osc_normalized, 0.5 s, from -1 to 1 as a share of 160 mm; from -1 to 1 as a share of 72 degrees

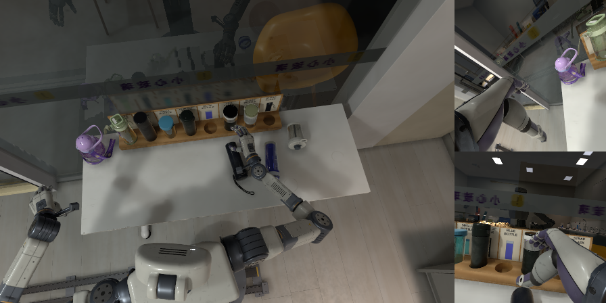R 562 -350 893, 73 38 -57, 69 -35 64, 79, tips 15 0 125, 21 94 126, 4 94 126, -13 95 122, -27 93 108. L 479 400 1051, 20 10 -97, -95 -24 -22, 96, tips 15 12 123, 21 -106 124, 4 -106 125, -13 -107 122, -28 -104 102. Base. Camera 42 -138 2177, 34 -12 -93, -34 -94 0

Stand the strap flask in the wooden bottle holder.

[-0.257, 0.112, 0.037, -0.466, 0.018, 0.494, -0.64, 0.000, 0.000, 0.000, 0.000, 0.000, 0.000, 0.000, 0.000, 0.000, 0.000, 0.000, 0.000, 0.000, 0.000, 0.000, 0.000, 0.000, 0.000, 0.000, 0.000, 0.000, -1.00, 0.000, 0.000, 0.000, 0.000, 0.000, 0.000, 0.000, 0.000, 0.000, 0.000, 0.000, 0.000, 0.000, 0.000, 0.000, 0.000, 0.000, 0.000]
